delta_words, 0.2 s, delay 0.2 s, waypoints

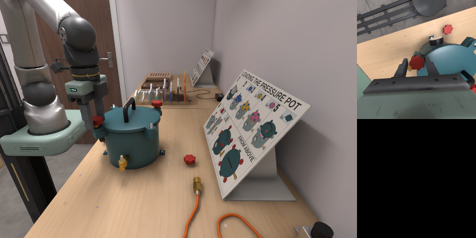R -235 229 481, 0 100 1, 18 -1 98, 46. Base. Camera 396, 0 42 91, 100 -1 0

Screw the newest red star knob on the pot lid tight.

R right 1 away 1 ccw 54
